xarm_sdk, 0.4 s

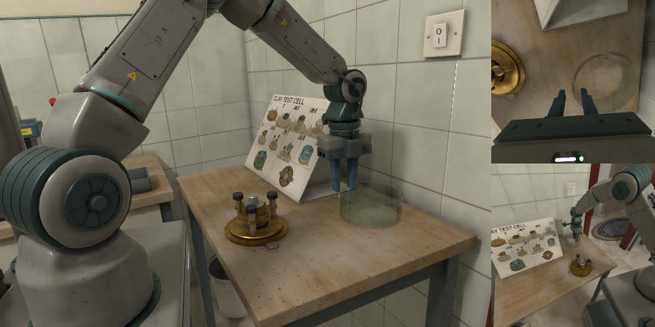R 539 255 92, -1 0 -100, 100 10 -1, 29. Base. Camera 225 -374 372, 13 95 -30, 98 -17 -9
arm.set_servo_cartesian([539.4, 254.9, 92.1, -179.5, 0.2, 95.6])
arm.set_gripper_position(225)
base.move(0.0, 0.0, 0.0)

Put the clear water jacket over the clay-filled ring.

arm.set_servo_cartesian([541.1, 255.1, 89.2, -179.8, 0.1, 95.6])
